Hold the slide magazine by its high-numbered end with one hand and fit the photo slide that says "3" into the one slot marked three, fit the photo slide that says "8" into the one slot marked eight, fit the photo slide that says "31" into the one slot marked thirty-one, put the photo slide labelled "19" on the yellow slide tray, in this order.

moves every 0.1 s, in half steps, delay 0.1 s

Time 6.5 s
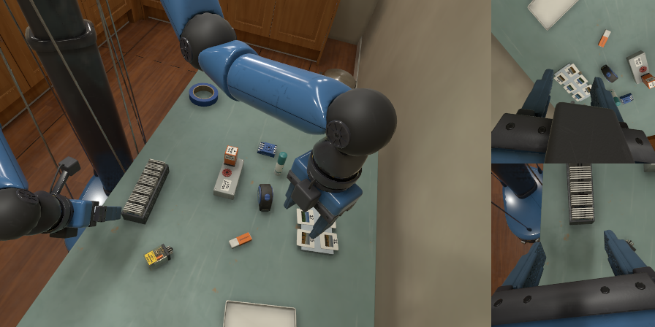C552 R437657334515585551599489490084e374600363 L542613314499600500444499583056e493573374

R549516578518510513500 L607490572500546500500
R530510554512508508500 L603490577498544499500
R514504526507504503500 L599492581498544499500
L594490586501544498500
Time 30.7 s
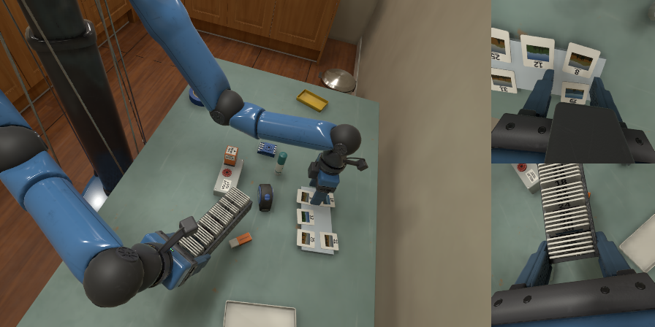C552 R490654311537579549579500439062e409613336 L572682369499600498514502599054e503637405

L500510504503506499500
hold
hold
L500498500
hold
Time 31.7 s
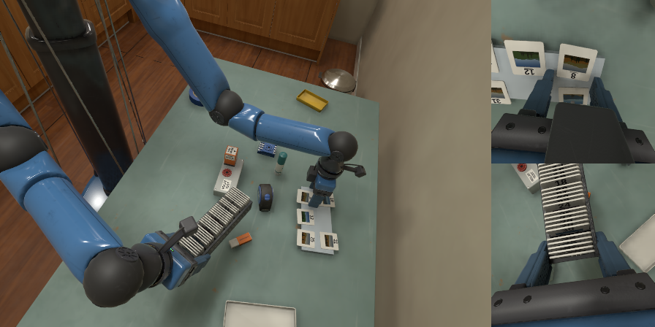C552 R490654311537579549579500439062e409613336 L573688370500600500519500598054e502637405

L499512502
hold
hold
hold
L500500500500500500494
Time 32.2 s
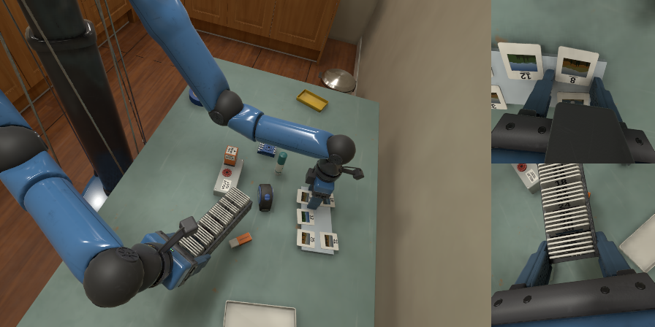C552 R490654311537579549579500439062e409613336 L573690370500600500519500598054e502638405

hold
L500498500
hold
L500498500501500498494
hold
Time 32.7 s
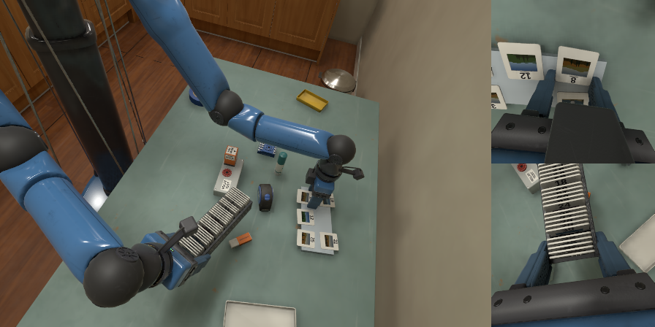C552 R490654311537579549579500439062e409613336 L573690370500600500519500598049e502638405

hold
hold
L498488499
L496476498497496501500
L493464488492480503500
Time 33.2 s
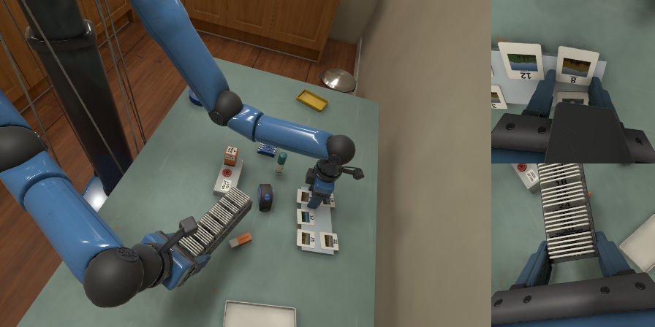C552 R490654311537579549579500439062e409613336 L573689369500600500519500598049e502638405

L485460475486460507500
L476462462481440513500
L468466454476424518500
L464466450476418524500
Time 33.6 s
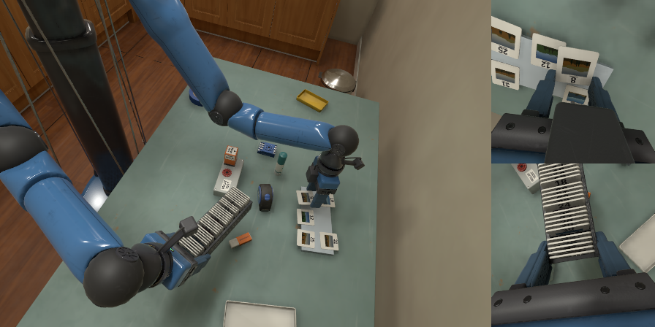C552 R490654311537579549579500439062e409613336 L570682364497599490490510599049e502638405

L464464450476418528500
L463460452478418534500
L460458453480420539500
L459456455481422544500
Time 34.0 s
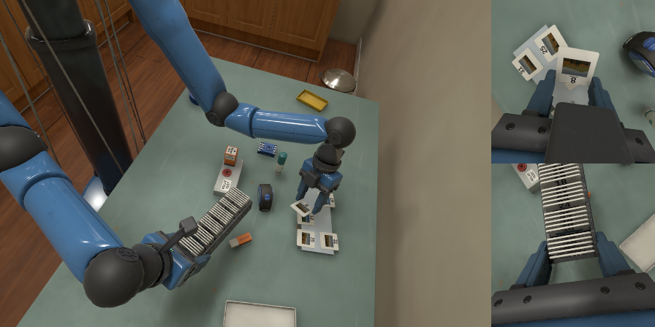C552 R490654311537579549579501439062e409613336 L562674353490594468431517571049e499640407

L460456457483426550500
L460454459486428553500
L458454463486430558500
L457452464489434561500
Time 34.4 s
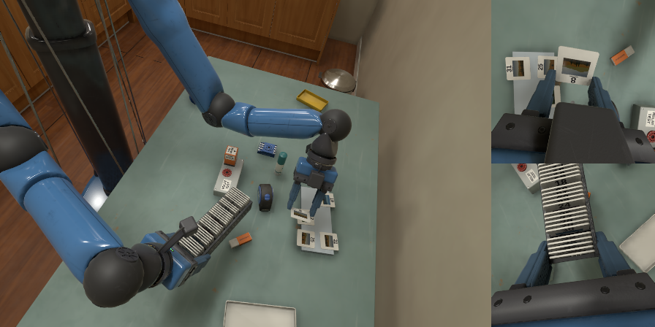C552 R490654311537579549579500439062e409613336 L553664343482584449402491520049e497642407

L455452468491438566500
L454452472496442571500
L455452474497446573500
L455452479499450577500
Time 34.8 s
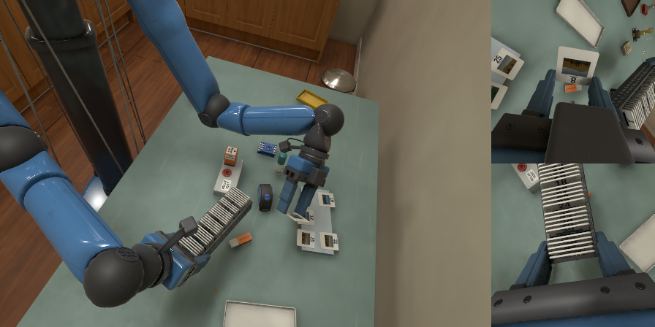C552 R490654311537579549579500439062e409613336 L544654336472569433419446477049e494644409

L453452482502454580500
L453452487504460581500
L452454489508464583500
L452454493510470587500
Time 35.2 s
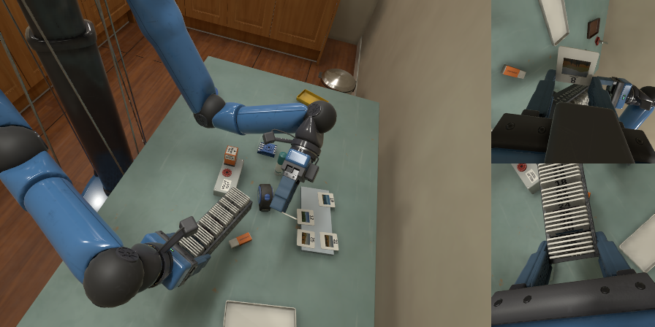C552 R490654311537579549579500439062e409613336 L534643332462550422475414456049e491646411

L453456498512474587500
L453458502515480586500
L453458507517486587500
L453458511518490588500
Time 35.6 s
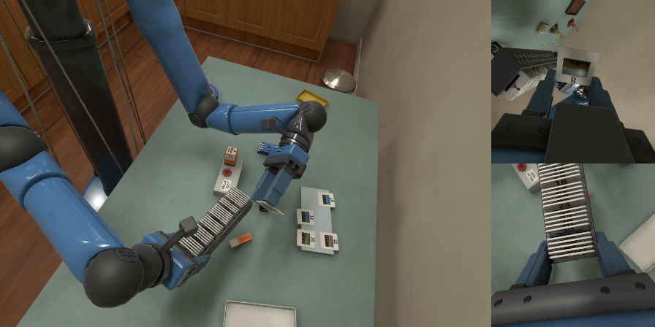C552 R490654311537579549579500439062e409613336 L523634331452530417541424449049e486649413

L454460514521496587500
L457468517523502584500
L462480520523504575500
L474508514516504551500
